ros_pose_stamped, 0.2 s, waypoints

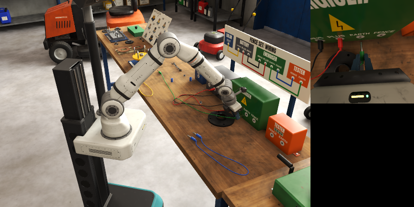R 664 253 903, 34 25 -91, 60 -80 0, 12. Base. Camera 608 -1095 1801, -24 82 -53, 96 26 -5
pose: {position: {x: 0.6639, y: 0.2534, z: 0.9029}, orientation: {x: -0.925, y: -0.311, z: -0.205, w: 0.068}}
gripper: {position: 0.0124}
base: {forward: 0.0000, left: 0.0000, turn_left: 0.000}

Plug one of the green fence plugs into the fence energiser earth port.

pose: {position: {x: 0.6716, y: 0.2599, z: 0.9026}, orientation: {x: -0.925, y: -0.311, z: -0.205, w: 0.068}}
gripper: {position: 0.0000}
base: {forward: 0.0002, left: 0.0000, turn_left: 0.000}
